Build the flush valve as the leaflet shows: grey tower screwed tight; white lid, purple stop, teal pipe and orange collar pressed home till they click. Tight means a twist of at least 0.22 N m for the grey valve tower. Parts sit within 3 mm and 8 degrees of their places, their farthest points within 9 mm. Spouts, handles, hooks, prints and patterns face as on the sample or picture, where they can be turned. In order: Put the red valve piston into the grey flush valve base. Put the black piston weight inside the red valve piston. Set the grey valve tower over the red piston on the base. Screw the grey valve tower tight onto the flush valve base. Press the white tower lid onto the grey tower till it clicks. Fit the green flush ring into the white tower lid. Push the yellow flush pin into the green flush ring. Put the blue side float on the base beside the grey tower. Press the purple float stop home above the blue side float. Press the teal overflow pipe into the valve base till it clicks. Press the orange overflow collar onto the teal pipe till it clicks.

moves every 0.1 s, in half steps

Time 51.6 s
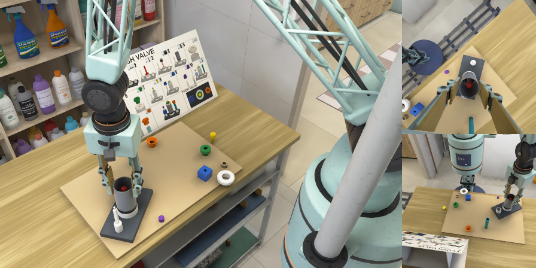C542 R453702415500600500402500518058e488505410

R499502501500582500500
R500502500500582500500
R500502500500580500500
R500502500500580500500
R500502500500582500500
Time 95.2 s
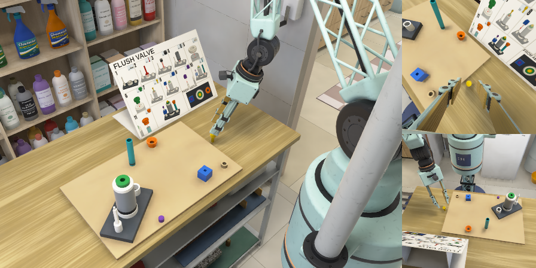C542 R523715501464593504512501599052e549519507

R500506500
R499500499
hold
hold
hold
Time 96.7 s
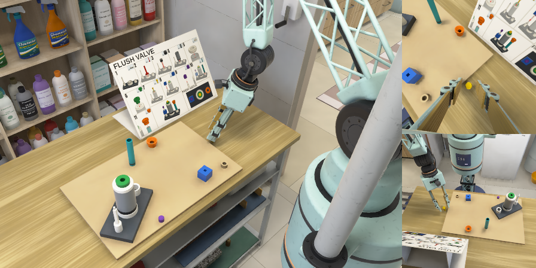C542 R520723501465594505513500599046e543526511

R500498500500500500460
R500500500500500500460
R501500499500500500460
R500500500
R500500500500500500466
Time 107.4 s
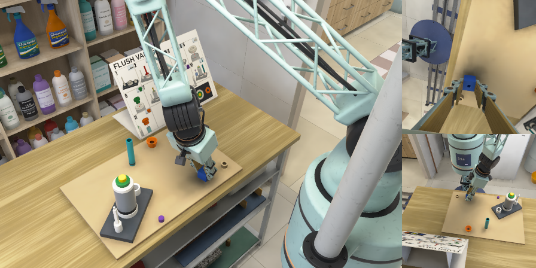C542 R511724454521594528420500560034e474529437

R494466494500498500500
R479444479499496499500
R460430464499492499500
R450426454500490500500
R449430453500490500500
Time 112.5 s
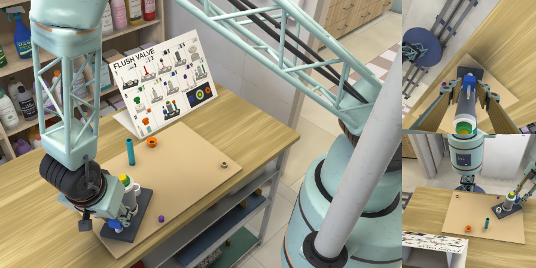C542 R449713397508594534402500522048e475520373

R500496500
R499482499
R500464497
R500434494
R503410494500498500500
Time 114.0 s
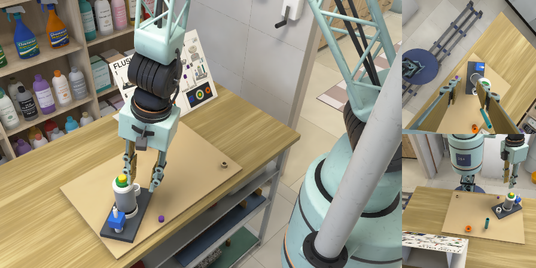C542 R469684408485599502405485526048e511486403

R530520515479510499500
R527520512479508496500
R528524514477510495500
R534536517473514496500
R534552517470514496500
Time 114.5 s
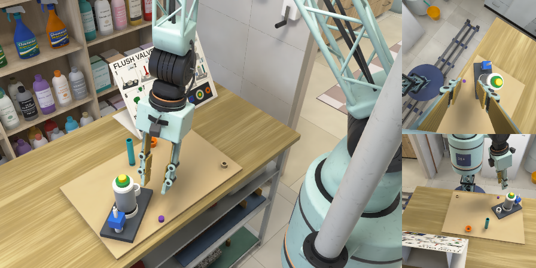C542 R477690412485597482408493539048e507492422

R524572515475512497500
R517586508480510500500
R507592499
R500588497
R497572494
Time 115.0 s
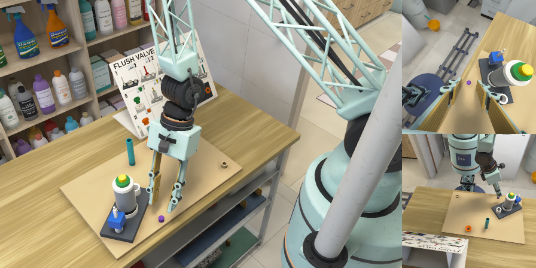C542 R480715413484594468411500545048e487516443

R497550497
R500524497
R500510497
hold
R500498500500500500500
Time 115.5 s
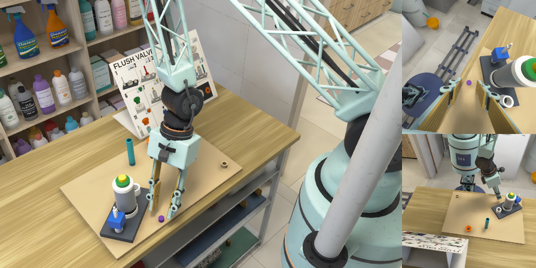C542 R480720413484594469411500546048e481524444

hold
hold
R499516496500500500494
R496530490
R494532489
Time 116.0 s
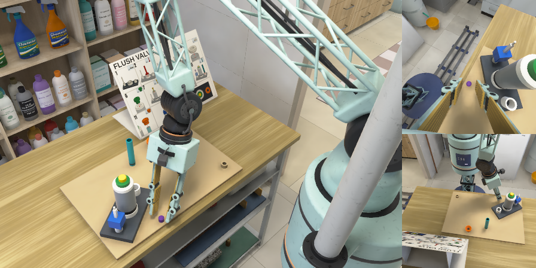C542 R479724411484594469411500545043e479527444

R497524492
R499514496
hold
hold
hold
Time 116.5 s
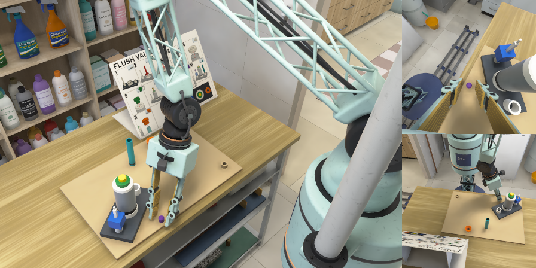C542 R479727411484594469411500546043e475531444

R500500500500500500460
R500500500500500500460
R500500500500500500460
R500500500500500500465
hold
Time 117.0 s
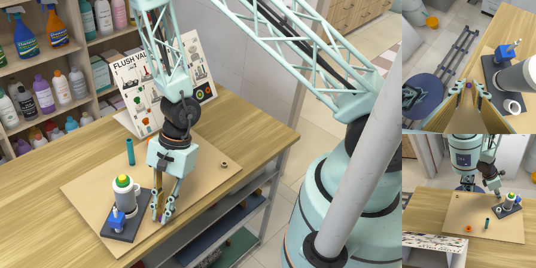C542 R479727411484594469411500546017e475531444

hold
hold
hold
R500498500
R500486500
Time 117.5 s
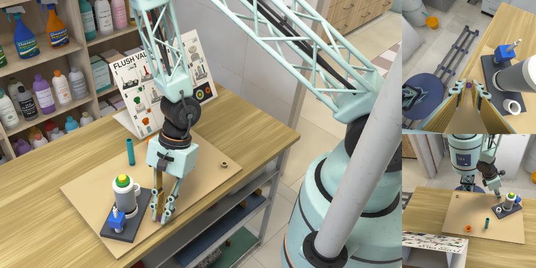C542 R479727411484594469411500546016e476531444

R500468500
R500442500
R499418499
R494406497500502500500
R484406493499506499500
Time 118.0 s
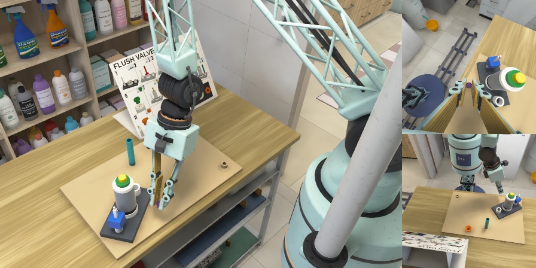C542 R478706410483594470412499547016e489512437

R469412486499514499500
R452418481499520499500
R435432475500526500500
R423446470500530500500
R416454466499534501500
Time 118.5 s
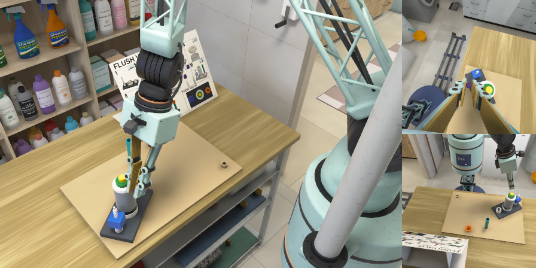C542 R465689405479594474423501564016e504493420

R420464467499532504500
R435498475499528504500
R450530482499520504500
R472542492499510504500
R491534497499504504500
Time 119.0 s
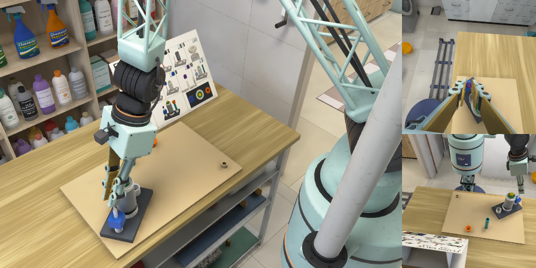C542 R449691398473594479438500579016e499496411

R501520501
R500510503
R501504501
hold
hold
R501506501
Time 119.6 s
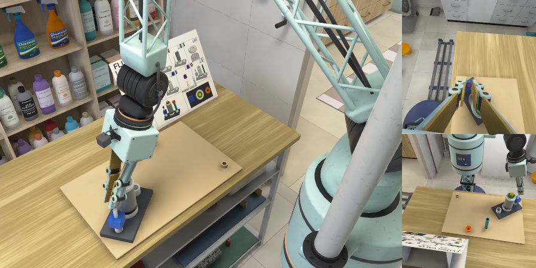C542 R449693399472594479439500579016e496498412

R501512501
R501514501
R501512499
R500514500
R500516500
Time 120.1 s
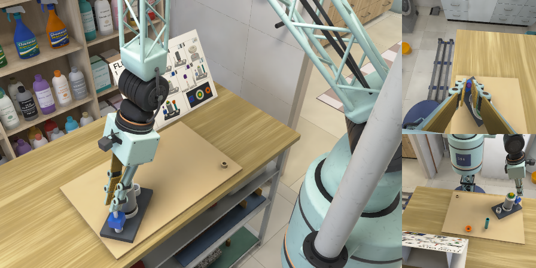C542 R450697399472594479439500579016e493501413

R500510500
hold
hold
R499508499
R499516499
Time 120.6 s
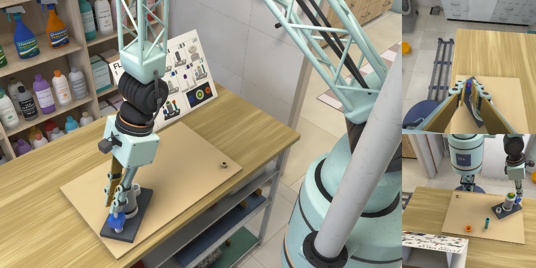C542 R450698399472594479439500579016e492502413

R497524497
R496530499
hold
hold
R497522497
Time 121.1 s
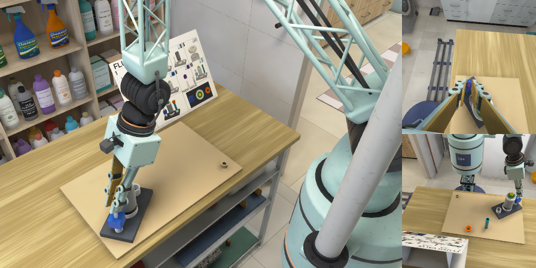C542 R450698399471593478439499579016e491503413

R499512499
R500504500
R501498501
R501496501
hold
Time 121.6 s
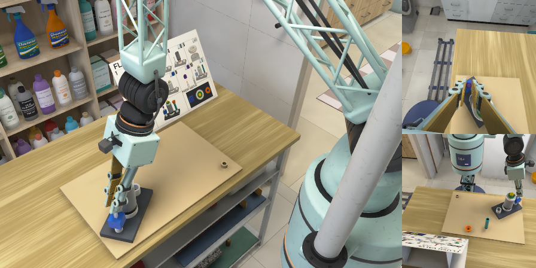C542 R450698399472594478439500579016e492502413

hold
R501496501499500499530
R501496501500500500500
hold
hold
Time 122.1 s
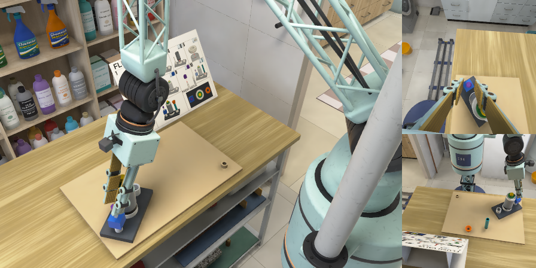C542 R450698399472594478439500579043e492502414

hold
hold
R503492503
R506478506
R514456511
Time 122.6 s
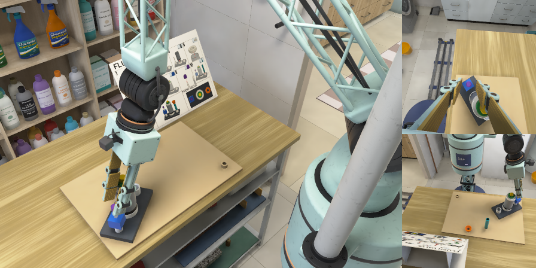C542 R451696400472594479439500579046e494500413

R521430521
R523424542500504500500
R522438569500510500500
R514468589499514499500
R507500599500518497500
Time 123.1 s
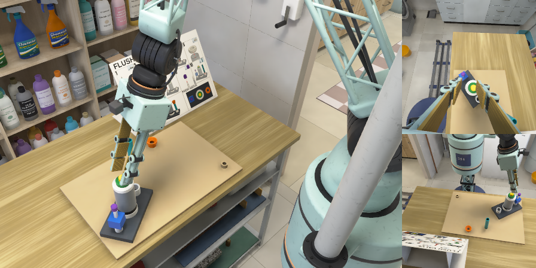C542 R456679414470593480444500583046e513487420

R500520603501520499500
R497528603501520499500
R497528603503520500500
R496530605503522500500
R494530603503522500500
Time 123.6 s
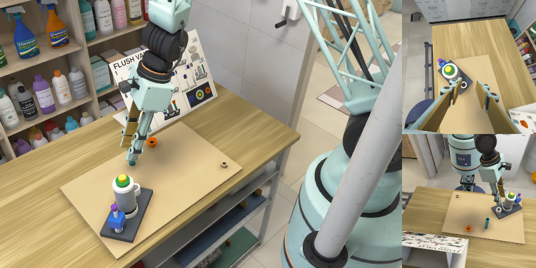C542 R456685438468593484458501591046e512494439

R496528605504520501500
R496526602503520503500
R494526595503520503500
R492526574504516501500
R491526544504510501500
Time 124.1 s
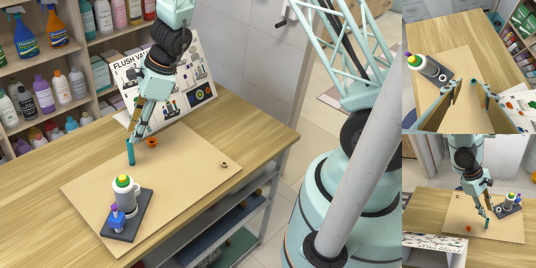C542 R455694466464593490476501597046e511501456

R490520521
R493510510503502500500
R497502503
hold
hold
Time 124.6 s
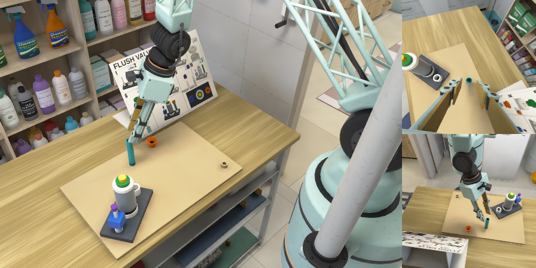C542 R454697469464593491477500597046e509504458

hold
hold
R496510499
R491522497
R487534496
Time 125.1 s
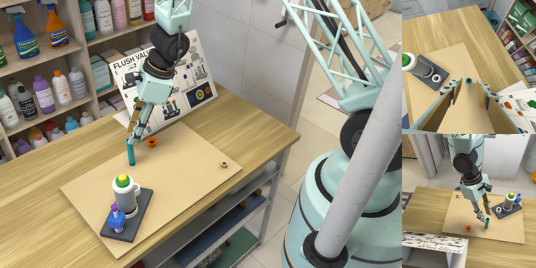C542 R453699468464593492478500597046e507506458

R486540495
R487532496
R491520497
R497506500
hold
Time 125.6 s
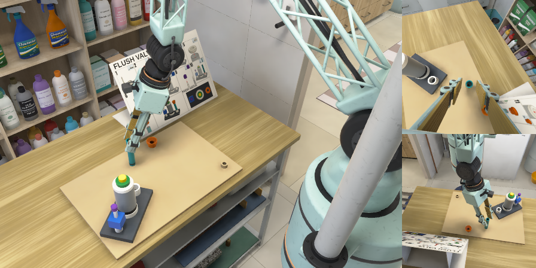C542 R450706468464593492478500597046e501512460

hold
hold
R500500500500500500460
R500500500500500500460
R500500500500500500460
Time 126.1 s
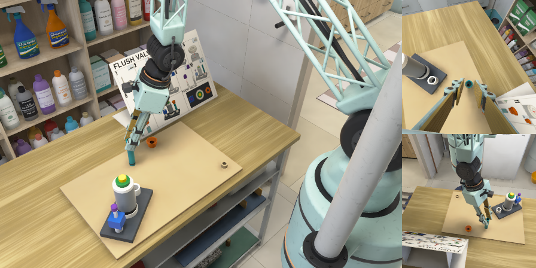C542 R450706468464593492478500597026e501512460

R500500500500500500467
hold
hold
hold
hold
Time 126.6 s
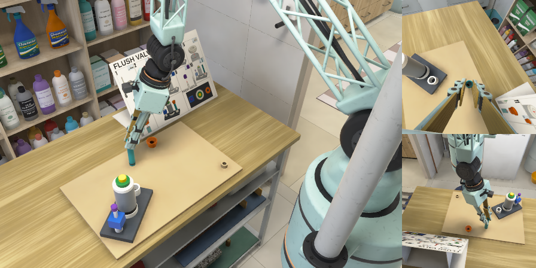C542 R450706468464593492478500597020e501512460

R500498500
R500484497
R503468489500496500500
R511458455501484499500
R517460422500472497500
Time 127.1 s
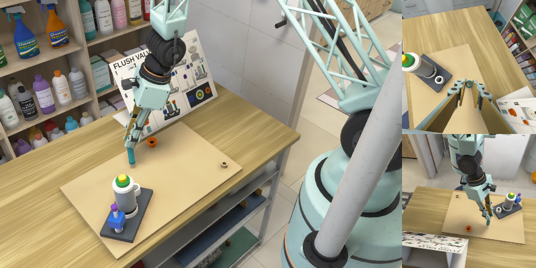C542 R451699461465593490470499595020e505507456

R520462402500466497500
R524466398499462499500
R523470402497462500500
R522476412494466500500
R515494436494476500500
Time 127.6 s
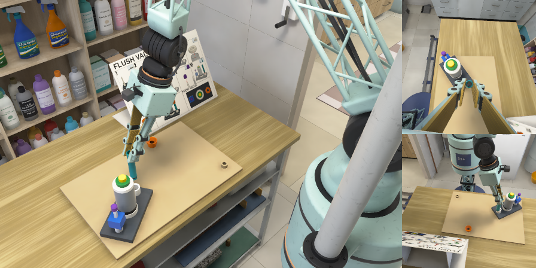C542 R457690438469593482444498583020e508497440

R508512463494486500500
R503516486
R501510499
R501504501
hold
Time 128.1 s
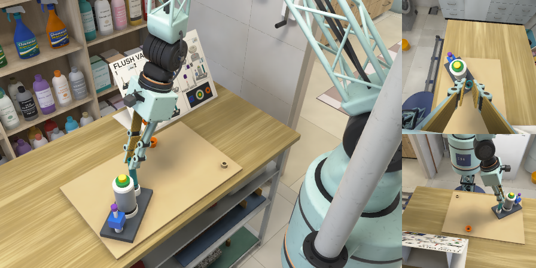C542 R458692434471593477439500579020e506499441

hold
hold
hold
R497506500
R497510500
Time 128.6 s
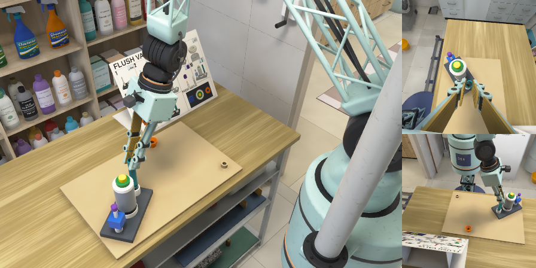C542 R457693433471593477439500579020e505499441

R499512501
R501512501
R500516500
R500524500
R500528500
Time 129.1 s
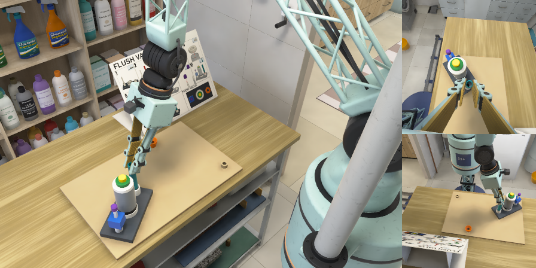C542 R457698433471593477439500579020e501503443

R499526501
R499524499
R499522499
R496526499
R493532499
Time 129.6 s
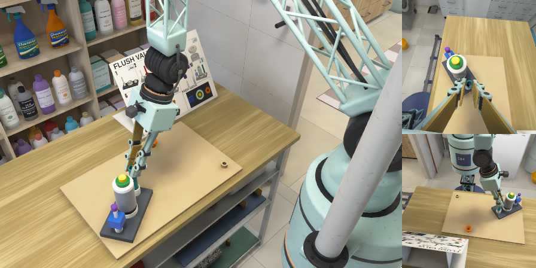C542 R458701433470593477439500579020e498506445

hold
hold
R496522499
R497512500
R500504500
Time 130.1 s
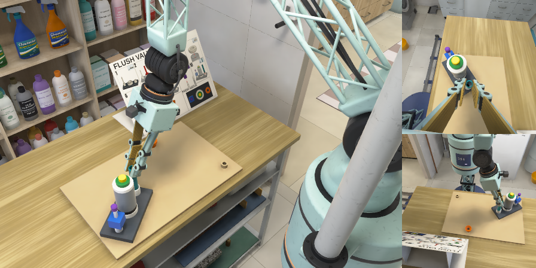C542 R458701433470593477439500579020e498506445

R501498501
R501496501
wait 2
R501496501501500499540
R501496501501500499540
R501496501501500499540
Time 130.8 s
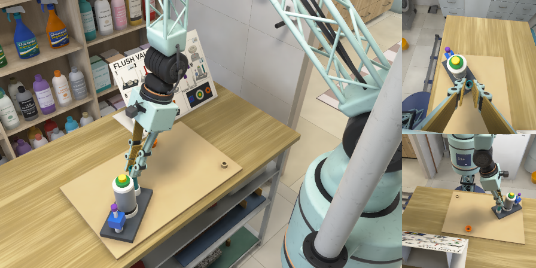C542 R458701433470593477439500579021e499506445

R501496501501500499540
R500498500501500499533
hold
hold
hold
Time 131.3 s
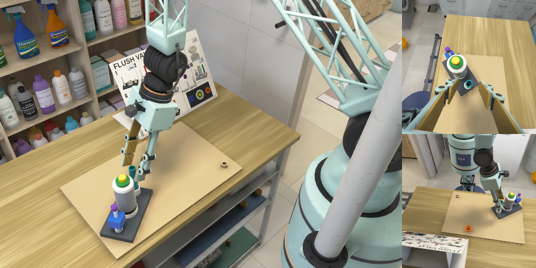C542 R458701434471593478439500579065e499505444

R501494501
R507480504
R514466520500504500500
R522456544500510500500
R523472565499516499500
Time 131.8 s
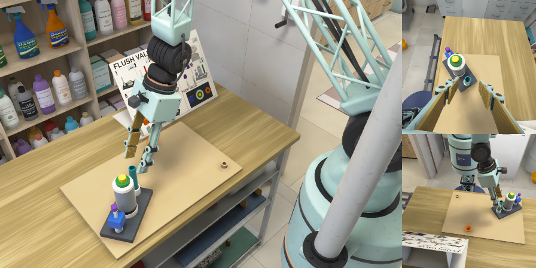C542 R461694438470593479442499581065e506500445

R518508582500522497500
R511538592500528497500
R508546595501530499500
R511542595503530500500
R510542593503530500500
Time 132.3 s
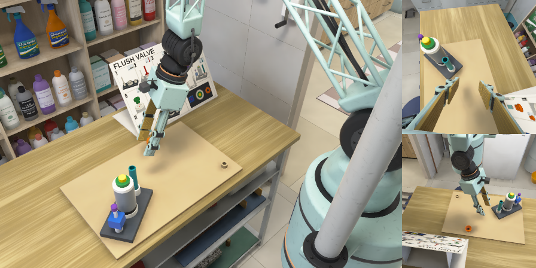C542 R464700460467593485460501592065e509506462

R508544595503530500500
R508542595503530500500
R507540590504530501500
R507536585504528501500
R504534565504522501500
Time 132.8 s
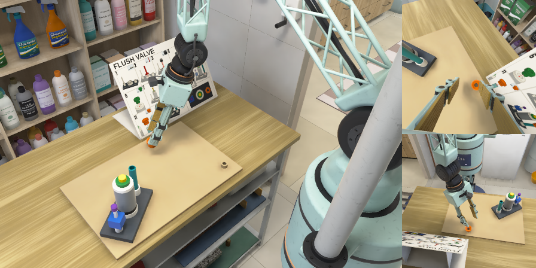C542 R467712487463593494489502599065e511517479

R496532541503512500500
R493524518504506499500
R494512506
R497502500
hold
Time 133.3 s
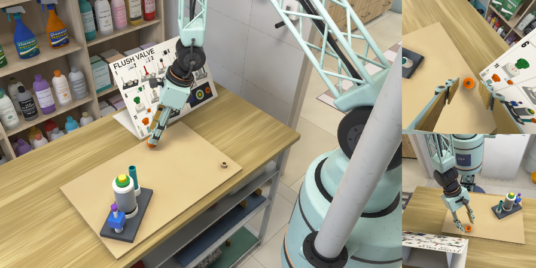C542 R466718492463593498495500600065e509522483

hold
R494514500
R489530500
R486534500
R489524497
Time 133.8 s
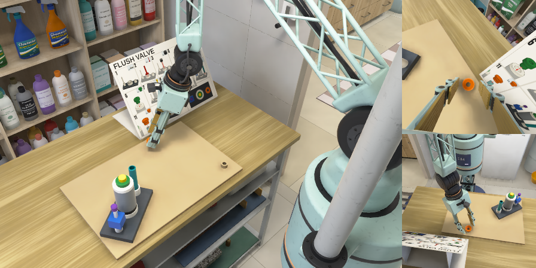C542 R465722492464593498495500600065e505527484

R493512499
R497504500
hold
hold
R500500500500500500460
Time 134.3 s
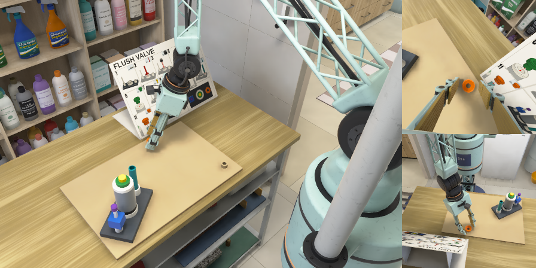C542 R464724492463593498495500600065e504528484

R500500500500500500460
R500500500500500500460
hold
R500500500500500500460
R500500500500500500460
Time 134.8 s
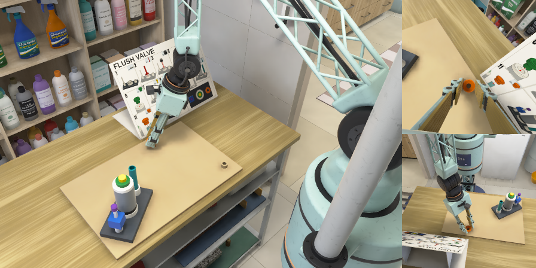C542 R464724492463593498495500600038e504528484

hold
hold
hold
hold
R500498500
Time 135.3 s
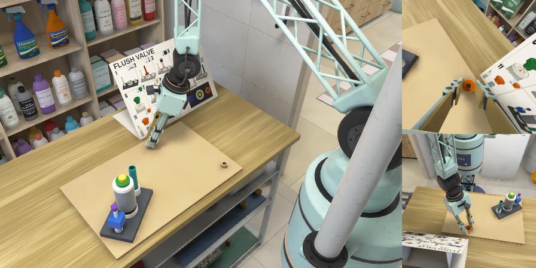C542 R464724492463593498495500600037e504528484

R500484497
R500464492500498500500
R497442469500488500500
R492430442500478497500
R491426427501472496500
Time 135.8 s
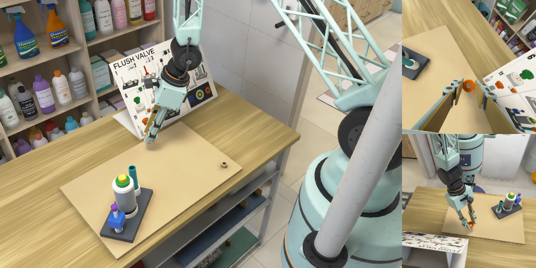C542 R463713486464593496487499599037e508517476

R492426419499468496500
R491428418497468497500
R490432412496466499500
R490440407496464499500
R490450404496462499500
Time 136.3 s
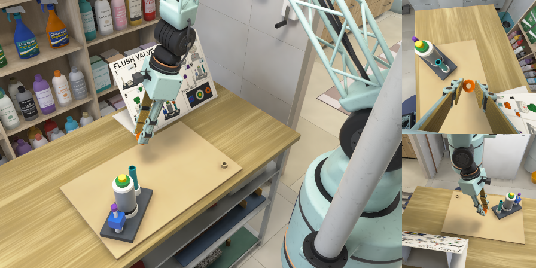C542 R460695465468594488461498592037e513500455

R488464401494460500500
R488474401494460503500
R489480405494464503500
R491486415494468503500
R494502441494476503500
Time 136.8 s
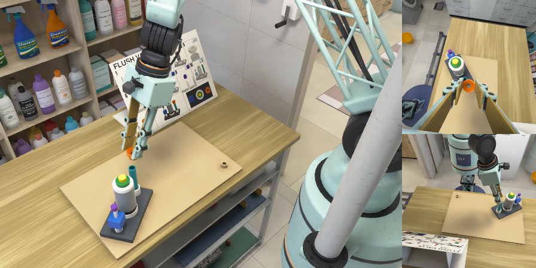C542 R457686437474594477430499572037e511494440

R495516468494486500500
R498516487
R500510497497498500500
R500504500
hold
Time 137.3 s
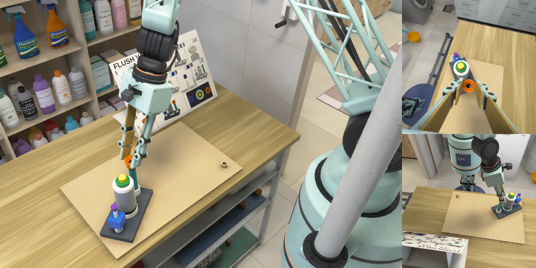C542 R457689433476593473426500567037e508497440

hold
hold
R500504500
R500510500
R499512501
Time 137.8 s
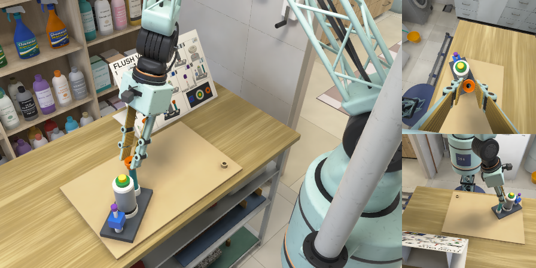C542 R457689433476593473426500567037e507498441

R500512500
R500516500
R499520499
R499522499
R499522499
